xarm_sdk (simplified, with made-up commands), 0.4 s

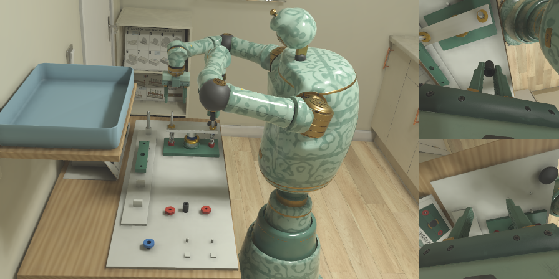R 480 -286 142, 0 0 -100, -100 0 0, 64. L 340 -24 217, 0 0 -100, -87 49 0, 19. Base. Camera 474 1469 964, -7 -86 -50, -100 5 7
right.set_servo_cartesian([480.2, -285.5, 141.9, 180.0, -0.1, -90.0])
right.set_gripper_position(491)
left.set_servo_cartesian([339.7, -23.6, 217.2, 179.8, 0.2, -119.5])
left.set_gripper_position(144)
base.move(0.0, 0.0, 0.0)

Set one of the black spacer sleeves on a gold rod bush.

left.set_servo_cartesian([326.8, -108.5, 221.7, 180.0, -0.2, -120.0])
left.set_gripper_position(76)
base.move(-0.1, 0.0, 0.0)
